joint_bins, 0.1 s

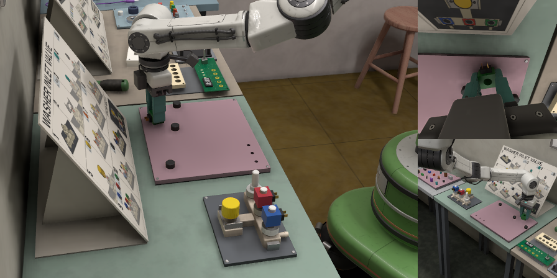R joints -5 53 76 55 -52 -80 -37, 817 -276 22, 0 0 -100, -21 -98 0, 28. Torso joints 554. Base. Camera 1449 757 744, -51 -66 -55, -80 60 2

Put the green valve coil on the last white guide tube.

128 129 130 129 126 128 127 3 128 128 128 128
